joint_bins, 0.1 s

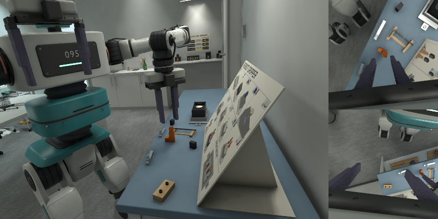R joints 127 35 -84 115 -50 101 -95, 300 -114 302, 0 0 -100, 0 100 0, 128. L joints 100 44 -97 116 96 -88 43, 396 170 99, 0 1 -100, 47 88 1, 41. Torso joints 328. Base. Camera 811 -336 351, -62 72 -32, 78 62 -10

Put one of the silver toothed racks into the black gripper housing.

127 128 128 129 127 127 128 255 126 113 128 121 126 130 117 82 130 128 128 128
